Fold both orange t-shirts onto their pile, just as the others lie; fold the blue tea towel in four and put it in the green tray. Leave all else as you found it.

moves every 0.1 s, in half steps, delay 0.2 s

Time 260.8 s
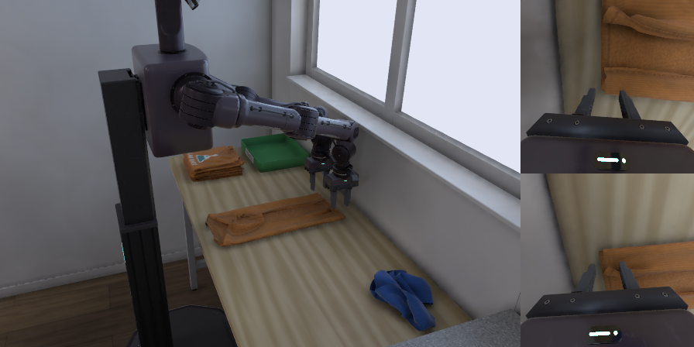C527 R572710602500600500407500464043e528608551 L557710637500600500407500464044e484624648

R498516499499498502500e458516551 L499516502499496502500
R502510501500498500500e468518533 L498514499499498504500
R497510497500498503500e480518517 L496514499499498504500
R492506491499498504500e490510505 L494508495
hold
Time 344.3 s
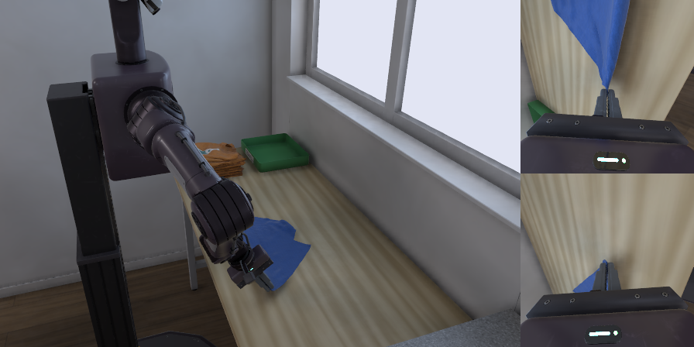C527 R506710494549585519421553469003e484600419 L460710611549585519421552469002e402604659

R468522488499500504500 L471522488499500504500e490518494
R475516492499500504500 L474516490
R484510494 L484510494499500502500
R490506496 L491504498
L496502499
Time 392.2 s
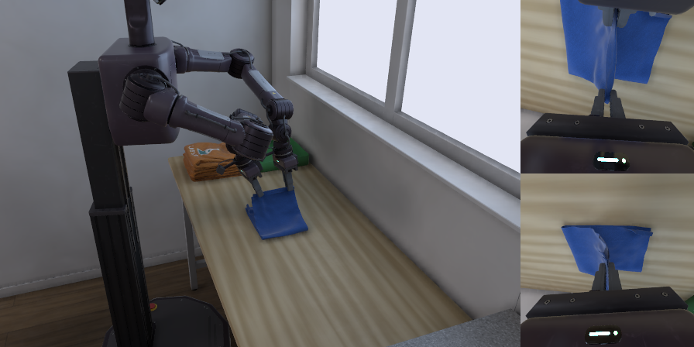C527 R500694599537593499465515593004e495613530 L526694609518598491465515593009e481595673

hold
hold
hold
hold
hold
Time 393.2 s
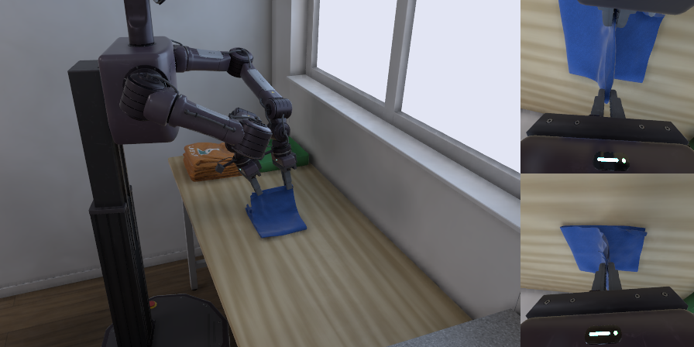C527 R500694600537593500465514593004e494613533 L526694610518598491465514593009e480595676

R488526529495498490500 L489526528493500496500
R488530526494498492500 L489530528491500495500
R489530525494500492500 L489532525491500495500
R490532520494500492500 L490532523491500498500
R488534519494500495500 L490532520491500498500
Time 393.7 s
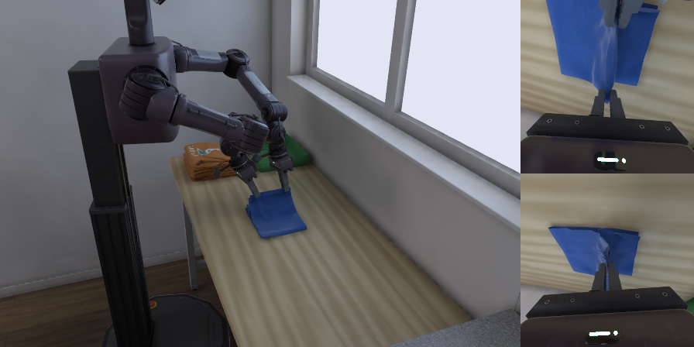C527 R498700607543590496465520592004e492615544 L524700616520597486466520592010e475598683

R490534518493500496500 L491534519493500496500
R491532516491500498500 L493534517493500496500
R492528512494498498500 L494528513494500498500
R493522508497498497500 L495524509497500497500
R495514503498500499500e488516505 L496516505497500497500
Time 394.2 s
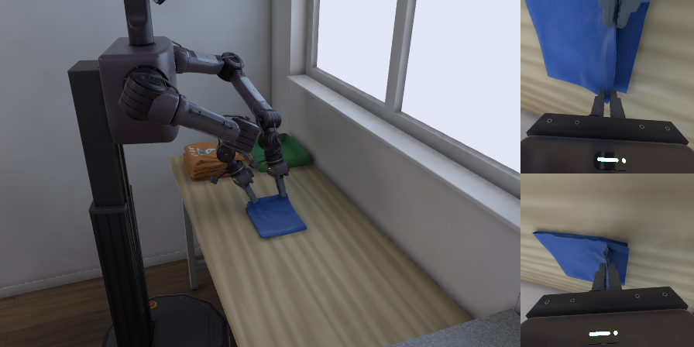C527 R495711613547587489467529590004e484621557 L521711623523595478466529590010e469603689

R494508500e487518499 L496510502
L499504502
R497500497500500500500
hold
R497498500
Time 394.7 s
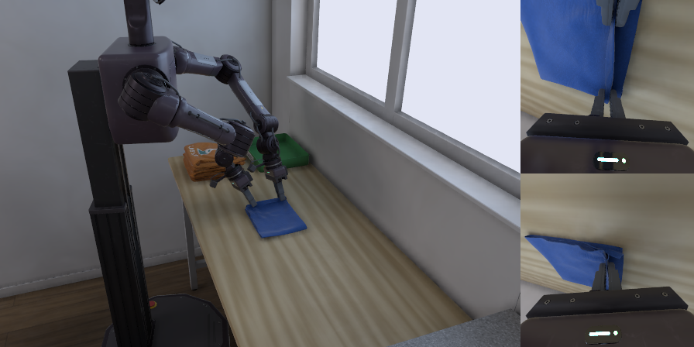C527 R495714614548587488467531589004e482623557 L521715624524594476467531589010e468604690

L498498499500500500504
hold
R496498499500500500510e497510495 L498498499503500500510
R496498502502500501508e495514490 L499498502503500500503
R496500502503500503517e496510489 L497498503503500500512
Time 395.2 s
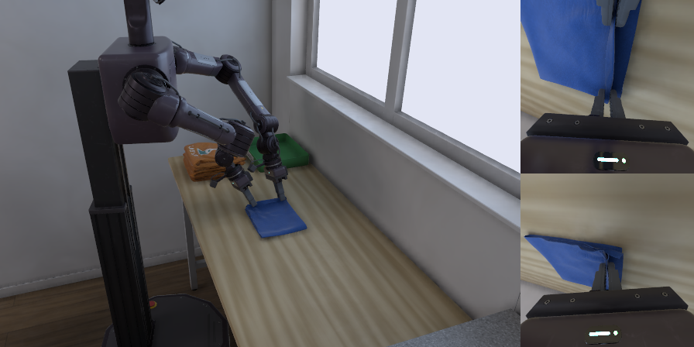C527 R495714614548587488467531589004e482623558 L521715624524594476467531589010e468604690

R495498506506500502500e502506483 L495498506507500504500
R494498510512500505516e506506476 L492500509512500505511
R493500517514500505500e507506474 L491500516514500505500
R490500523517500505500e504506477 L487502523517500507500
R485500532519500506500e500508482 L486500531517498507500
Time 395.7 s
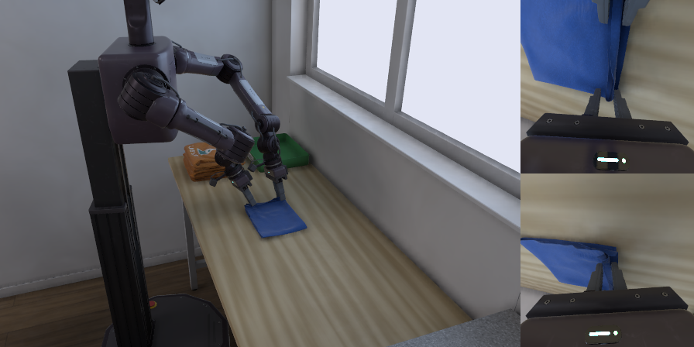C527 R493714617545589495466522591024e482627552 L520715627521597485466522591024e470603688

R485498535517500507500e502504486 L484500534516500506500
R489494528516500506500 L486494528516500506500
R492486515514500505500 L491484519514500505500
R495468503513500503500 L494466510513500503500
R494452498510498504504 L493450505510498504504
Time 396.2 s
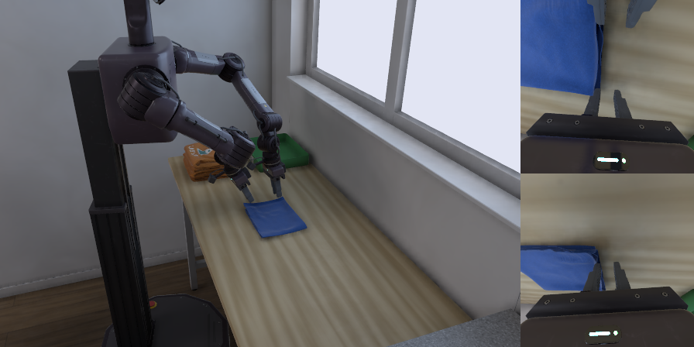C527 R491713625540591509465506593024e483628547 L517714635515599499465506593024e472601686

R492456491502488504500 L493450505505488504500
R493464483495478503509 L492458503502476504508e503482503
R494470471490470502500 L487466502499468502500e502488501
R497472455487466502505 L486468498496466502508
R499472441486466504500 L481470497496466502500
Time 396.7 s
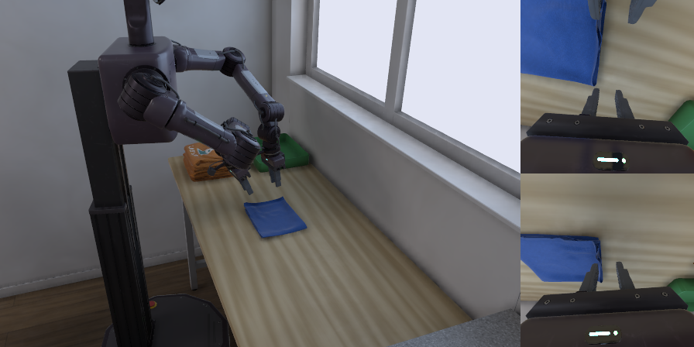C527 R489703622535593514451505587033e487624541 L515702637512599505450502587032e472596688

R500474433486466504505e523466453 L478472494496464502505
R501478429485466502500e524458452 L476476494496464502500
R502482428485466502504e525446453 L476478494496464502505
R506486433486468504500e520450453 L474484493496464502500
R509490439486468504500 L475488492494464500500
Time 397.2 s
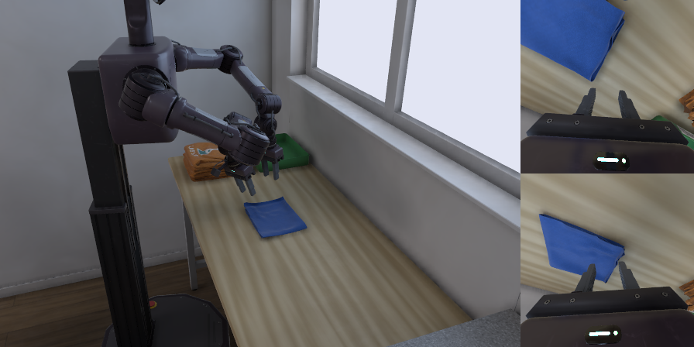C527 R490697606529595512428513568047e492617530 L510696636510599504426504568047e470595691

R511494448486466504500 L475494489496464499500
R513496455489464504500 L477498487497464500500
R512498460490464505500 L476500485497464500500
R513500461492466503500 L477500477496466499500
R513502464492466503500 L477500472497466497500
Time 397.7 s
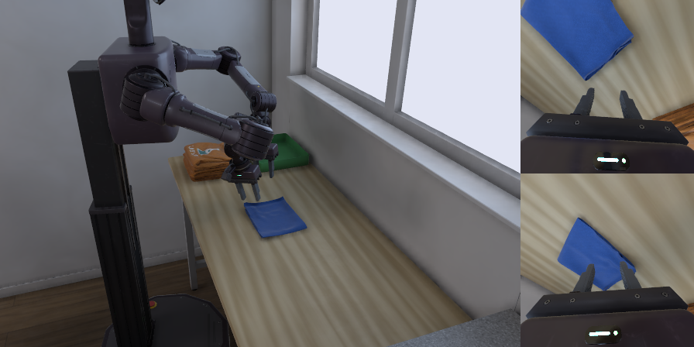C527 R493695590521597509408517536047e495606515 L503694633508600503406507535047e468597693

R512502465492464503500 L475502470498464499500
R515502465492464503500 L475504468497464500500
R515504468492464503500e499480480 L476506463496464499500
R515506471492464503500e501480487 L475510459497464497500e517514472
R514508472492464503500e501484490 L475512456498464499500e525506466
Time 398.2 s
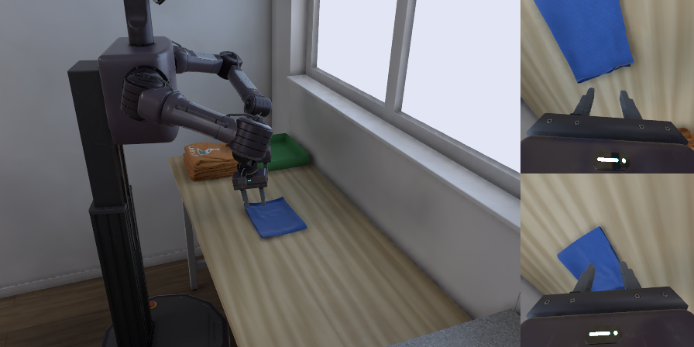C527 R497696582515599508401515505047e494602508 L498695626508600503400508505047e469601690

R517512472492464503500 L473514455497464500500e527504460
R518514476492466503500 L476514455497464497500e522512463
R513512482495472503500 L481514462497472497500
R508508488496480502500 L483512474498480499500
R504502495497490500500 L489506488500488500500
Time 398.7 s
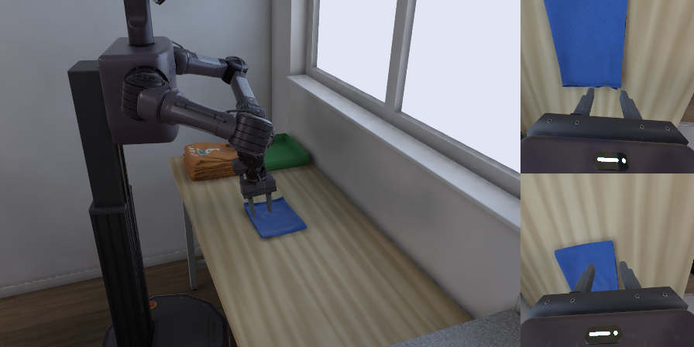C527 R502699575510599504405511471047e494598505 L492699614509600503405510471047e475604681

R500500500
hold
hold
hold
R497508500 L497508500
R497520500 L494520500
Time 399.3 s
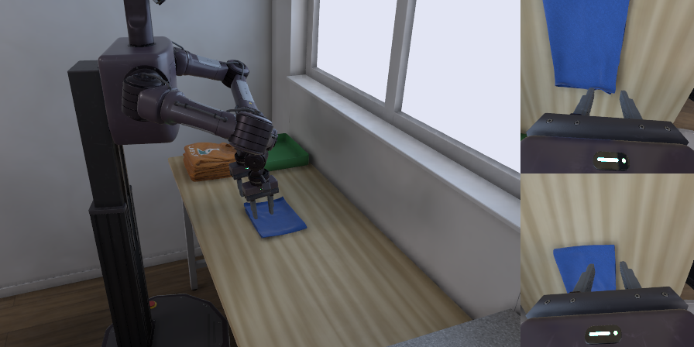C527 R503700574509600503407510465047e494598505 L490700612509600504407510464047e476606678

R499532502 L493532502
R500538500 L492538503498502499500
R498536499 L495536503
R497532500500502500500 L496532502
R497528500 L497526500500500500500
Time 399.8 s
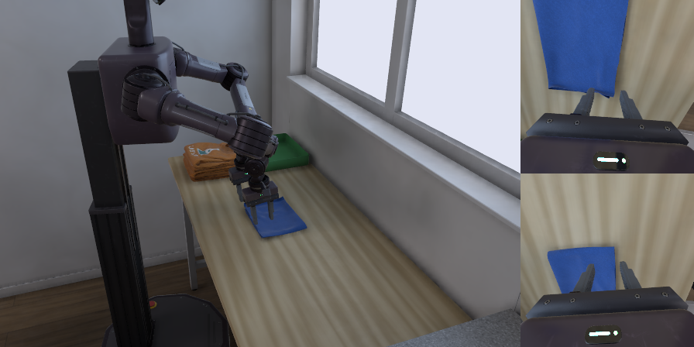C527 R503708574509600503407510465047e494602507 L489708612509600503407510465047e474611678

R497524500500500500500 L497524500
R498520499 L498520499
R498516499 L497518500
R497512500 L497512500
R497508500 L497506500
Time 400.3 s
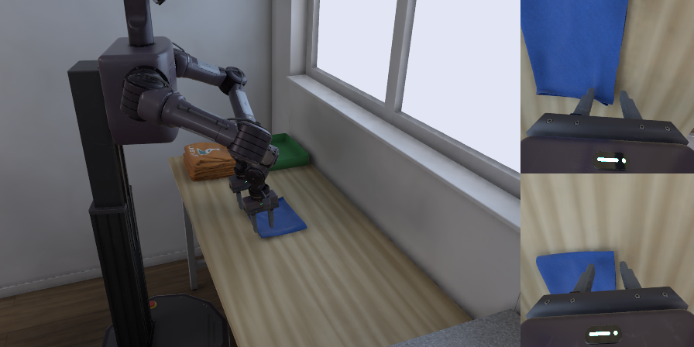C527 R503714574509600503407509465047e493606508 L489714612509600503407510465047e473613677

hold
hold
hold
R499502502 L498504499
R499510502 L500514500
R498510499 L500516500
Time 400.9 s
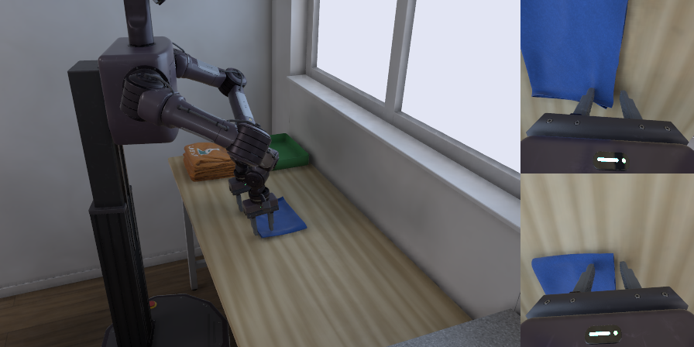C527 R503716574509600503407509465047e493607509 L489716612509600503407510465047e473614677

R498504499 L499512502
R497502500 L497506500
R497504500 L497506500
R499506502
R499506502
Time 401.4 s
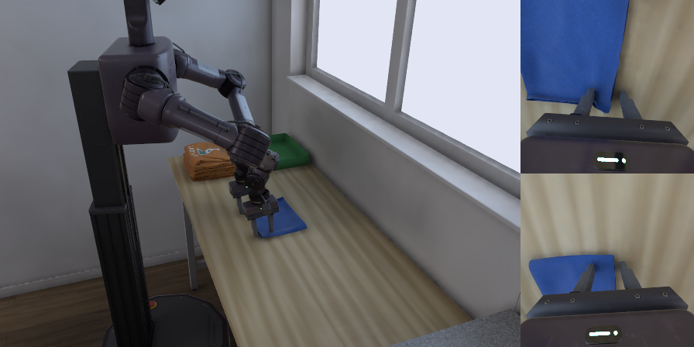C527 R503718574509600503407509465047e493608509 L489719612509600503407510465047e472616676

R500506500
R500506500
R501506498500500500494 L500504500500500500494
R503506500 L502506501
R506504502501500498488 L504506501501500498487
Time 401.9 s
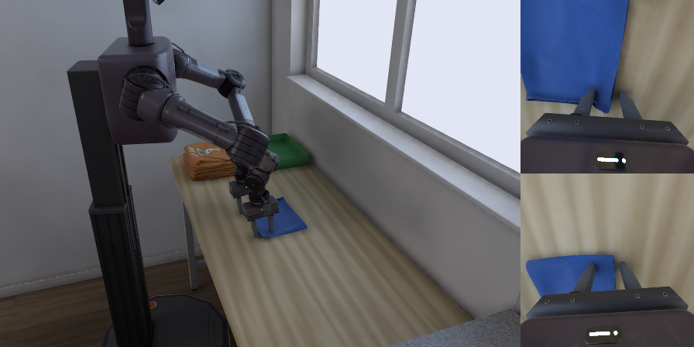C527 R503719574508600503407509465047e493609510 L489719612509600503407509465047e472616676

R509504502 L507504504500500497500
R511504502501500496481 L513504506500500497487
R513502503 L510504506
R509502502500500497493 L507504504501500498492
R510504504 L505506504
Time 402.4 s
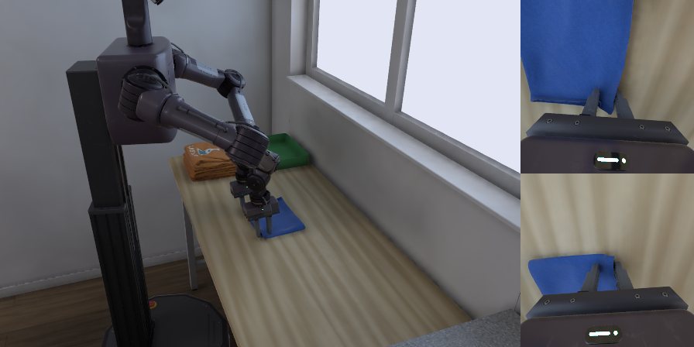C527 R504720574508600503407509465028e493609511 L490719612508600503406509466028e473615676

R504504501500500500493 L503506503500500500492
R504504501 L505504504
R503504500500500500494 L503506505500500500494
R506504500 L506506505
R506506500499500502495 L505506507
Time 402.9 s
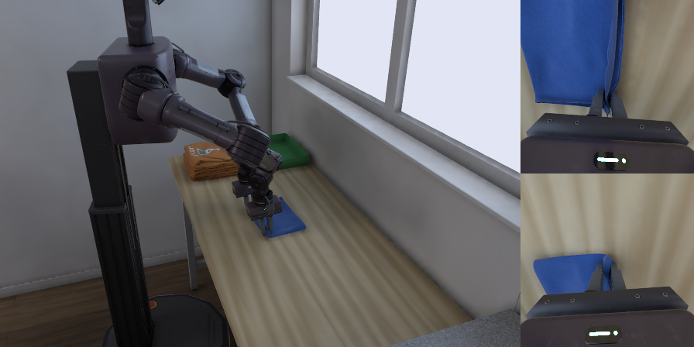C527 R506719575509600503407510465010e493609511 L492719613509600503407510466010e473615676

R506504500499500502495 L506506505
L505504507500498500500
R503506500
hold
R500504497500500500490 L499506504
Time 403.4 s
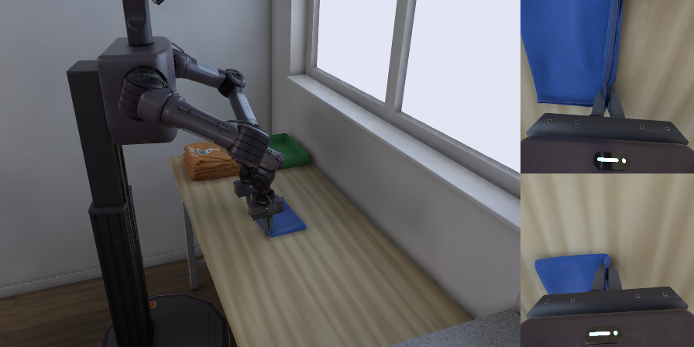C527 R507719576508600503407509465005e493609512 L493719613509600503407510465008e473615676

hold
R500506497
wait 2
R500500497498500499500 L499500504
R500492497 L500492503501500498500
R501480498500500497500 L502480504
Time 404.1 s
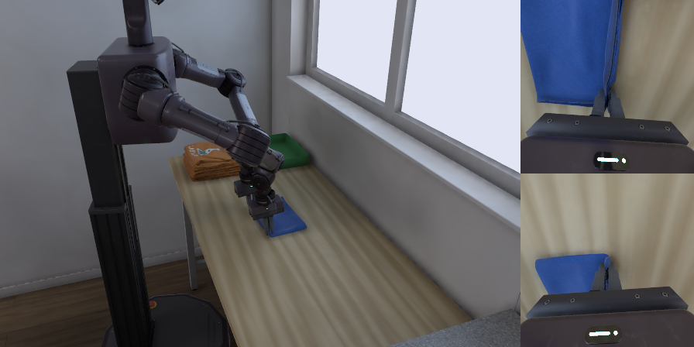C527 R508719576509600504407509465004e493609512 L493719613509600503407510465008e473615676

R502468501501500496500 L503468503503500497495
R503458503502500494500 L503458503505500494500
R509452502502500491500 L507454504504498493500
R517446507504500490500 L519446506504498490500
R528440511504500490500 L528440511505500488500
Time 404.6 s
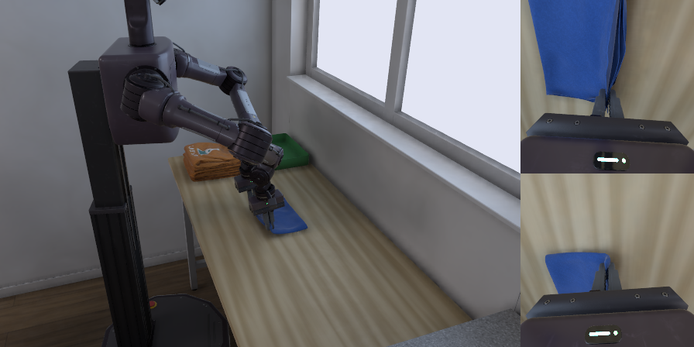C527 R509713576512599504407513465004e494606509 L495713614512599505407513466007e473612677

R533438513505500488500e507466498 L535438512505500488500e512464505
R539438516503500487500 L538440515505500488500e513460503
R542442516502500489500 L541442514504500490500e516448500
R546446517504500490500 L541446514505500491500e517446499
R552448517504500493500 L546448514505500491500e517444493
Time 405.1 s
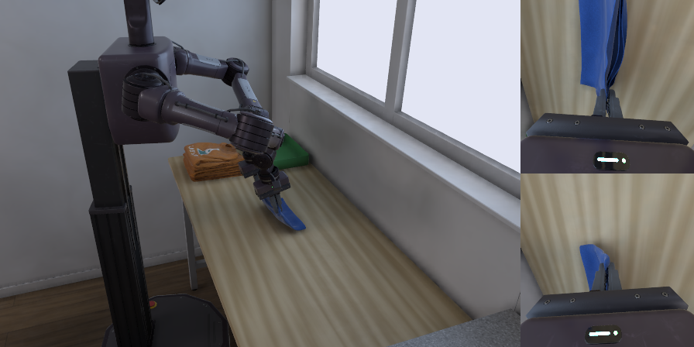C527 R518696580523597508409525466004e495596507 L504696618523597509409525466004e476601680

R556450515502500491500 L552450514504500493500e513448498
R555452516502500491500 L555452514502500491500e507458495
R548456513504502493500 L555456514502502491500
R534458506502510494500 L553460512502512494500
R524462503501522496500 L553462509501522496500
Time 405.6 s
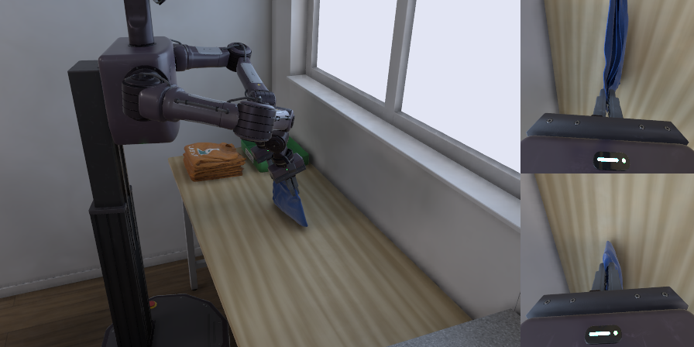C527 R533682584530595511411532467004e497589509 L518682621530595512412533467004e479588679

R518464500501528496500 L556464506500528497500
R517466499500530497500 L555466504500530497500
R515470498500532497500 L558466501500532497500
R514470496500532497500 L558470501500532497500
R512472495500532497500e509478529 L558472498500532497500
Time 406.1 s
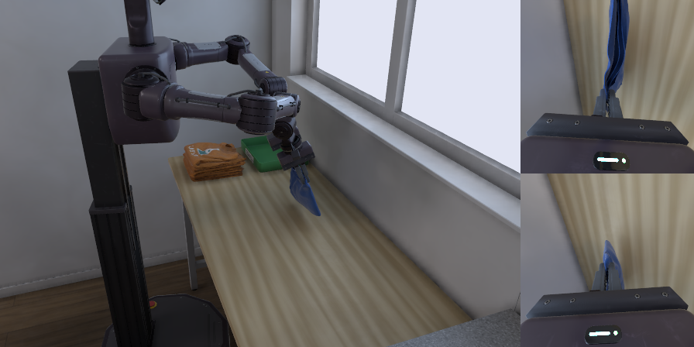C527 R540672584535594504407535488004e498587513 L534672623535594505407535488004e477583682

R508474494500530497500e509466532 L558474495501530496500
R504480493498524499500e506472529 L548480494500524497500
R500486494498518499500e503486521 L534486495500518497500
R498494496e501492511 L517492496500510497500
hold
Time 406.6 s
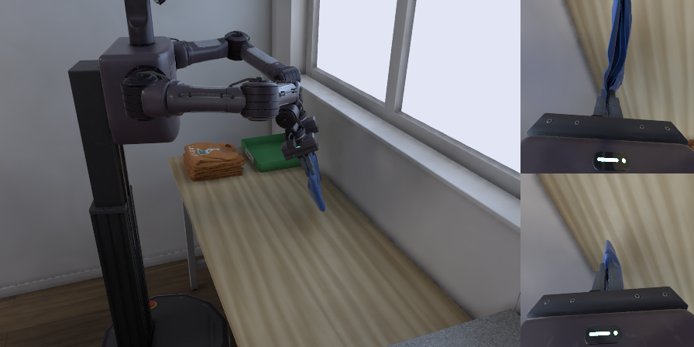C527 R543667583537593495408537511004e499581519 L548667623536593496408537511004e478580681

hold
hold
hold
hold
hold
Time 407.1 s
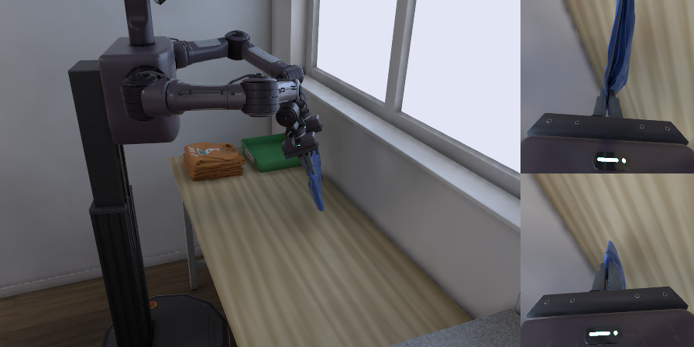C527 R543666583537593493408538514004e500579520 L551666622537593494409538515004e478580681

B500501501
B500506507
R497498500500502500500 B500515519
B500527532
B500537544
